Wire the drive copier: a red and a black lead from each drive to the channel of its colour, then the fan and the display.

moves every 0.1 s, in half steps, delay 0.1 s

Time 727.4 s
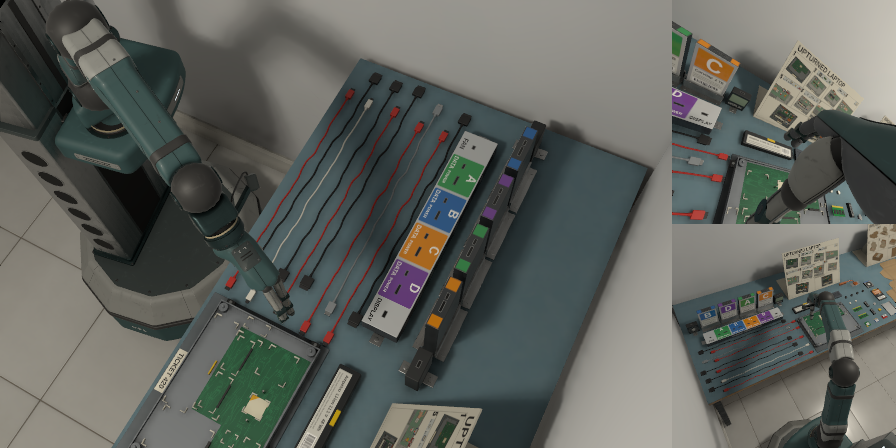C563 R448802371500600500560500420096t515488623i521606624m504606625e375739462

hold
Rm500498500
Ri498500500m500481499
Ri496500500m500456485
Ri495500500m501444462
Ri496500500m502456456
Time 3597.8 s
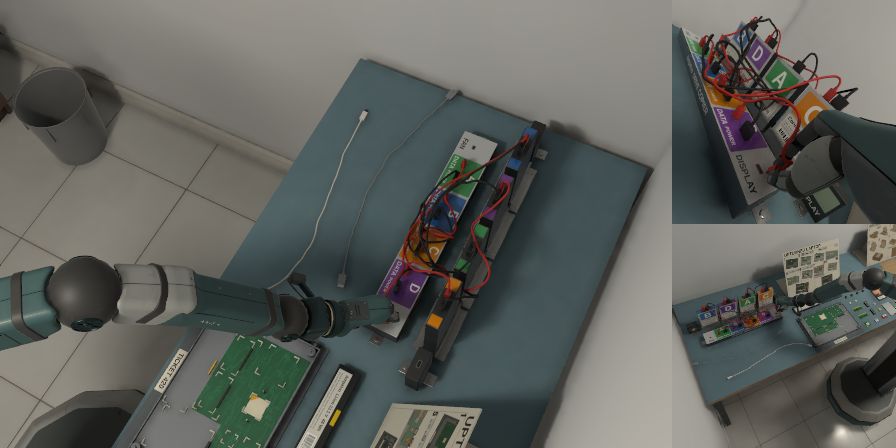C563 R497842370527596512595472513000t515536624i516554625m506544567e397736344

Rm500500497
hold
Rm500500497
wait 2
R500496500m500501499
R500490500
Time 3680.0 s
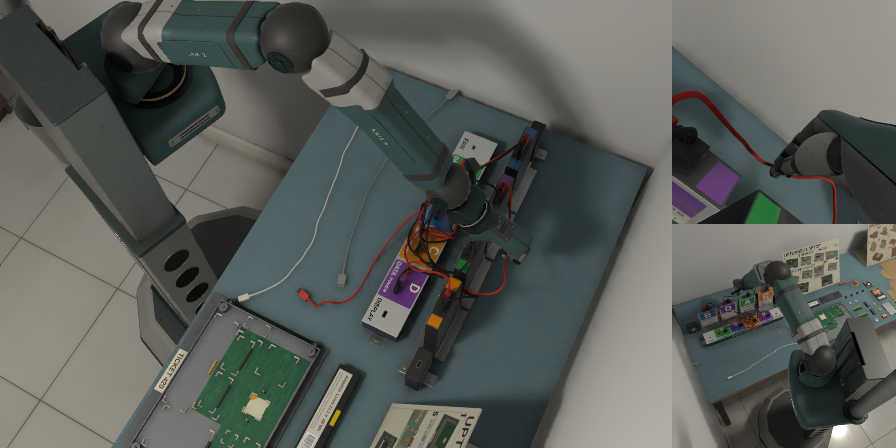C563 R554826394506600503588496452000t515546625i516556625m507546563e469711428

hold
R502500501t501514495
R504500498t500507497i501494498m500499502
R508500495t500493500i500502500m500500504
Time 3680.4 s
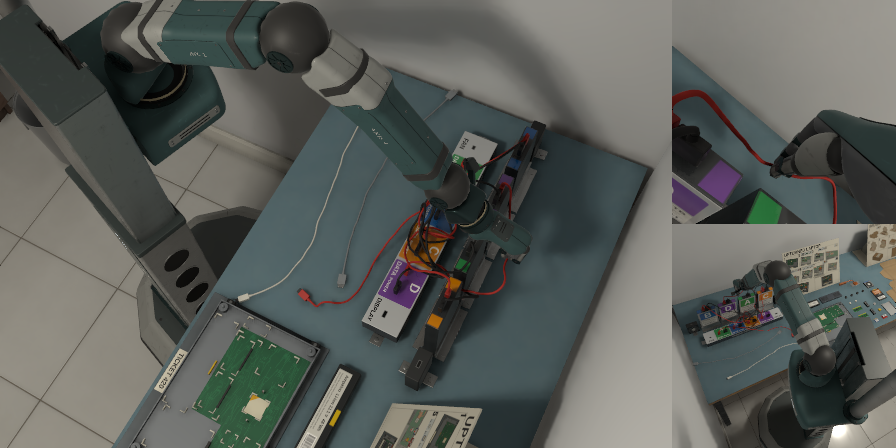C563 R554826394506600503588496452000t515546625i516556625m507546563e469711428

R508500495t500485499i499507500m500498510
R508500495t500484499i499509501m500499506
Rt499485499
Rt499489499m500500502
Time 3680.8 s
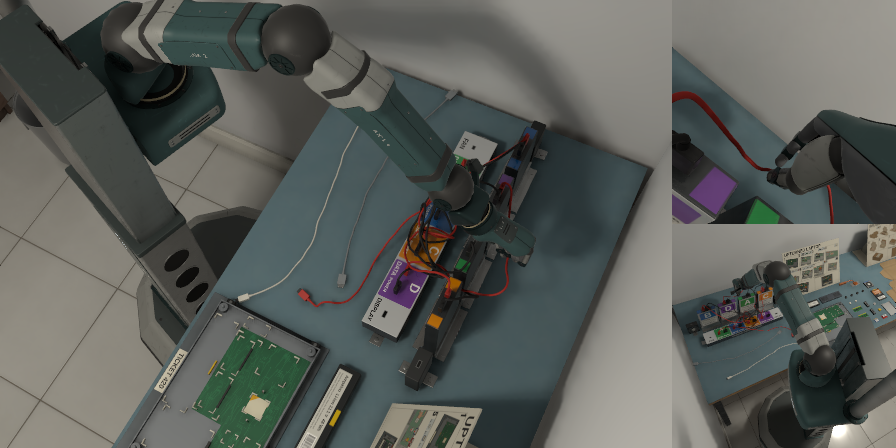C563 R556826393505600503588497452005t516532624i515563625m507544571e470712428

Ri500501500
Rt500499500
Rt500503501m499500502
Rt500504501
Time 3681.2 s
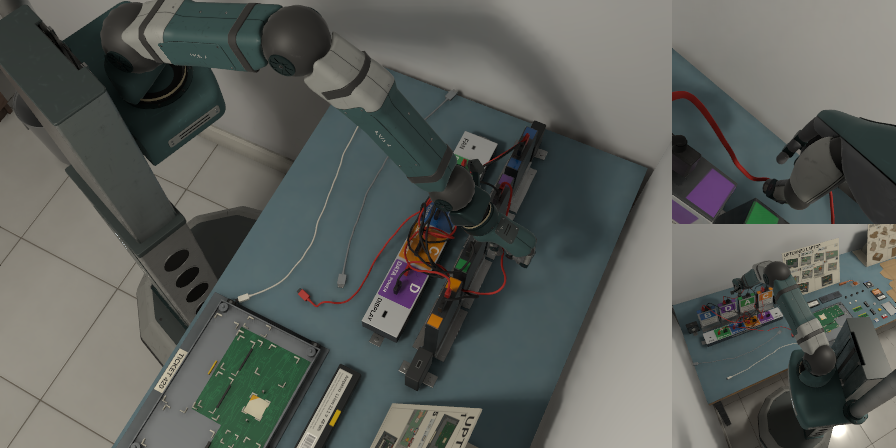C563 R556826393505600503588497452014t515525624i515564626m507544572e470712428

hold
Rt500502500m500500501
R500498500t500496500i500505500
R501488498t500496500
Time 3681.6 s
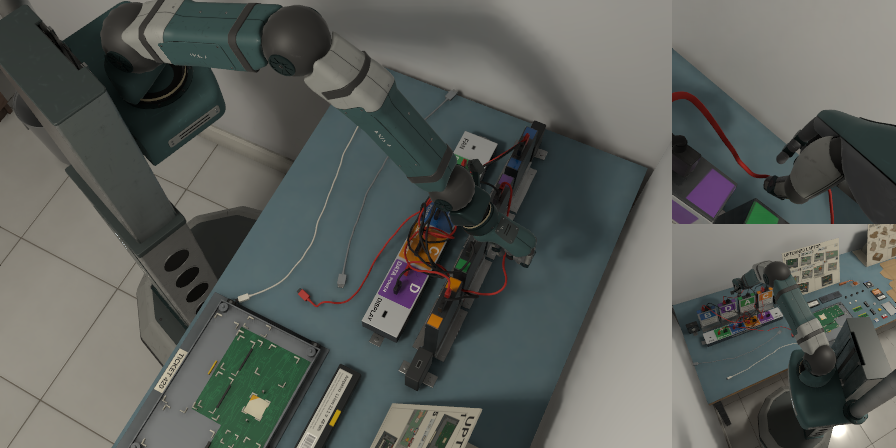C563 R556826393506600503588497452011t515528624i516565626m506544574e470712428

R503476499
R502468501
R502464501
R500456500
